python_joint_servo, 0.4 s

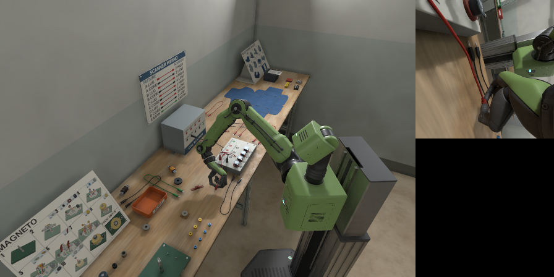R joints -49 135 99 69 -19, 391 -255 25, 22 61 -76, -94 34 0, 1, tips 17 34 107, 19 56 109, 6 44 67, -10 41 59. Torso joints 545. Base. Camera 455 673 1059, -2 -79 -61, -100 3 -1
arm.servo_j([-0.852, 2.361, 1.730, 1.209, -0.325])
arm.gripper.move(0.001)
arm.move_thumb(0.017, 0.034, 0.107)
arm.move_index(0.019, 0.056, 0.109)
arm.move_middle(0.006, 0.044, 0.067)
arm.move_ring(-0.010, 0.041, 0.059)
torso.move(0.545)
base.move(0.000, 0.000, 0.000)

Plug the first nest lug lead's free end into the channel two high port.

arm.servo_j([-0.854, 2.362, 1.731, 1.204, -0.326])
arm.gripper.move(0.000)
arm.move_thumb(0.019, 0.044, 0.101)
arm.move_index(0.021, 0.048, 0.103)
arm.move_middle(0.006, 0.044, 0.064)
arm.move_ring(-0.010, 0.042, 0.056)
torso.move(0.594)
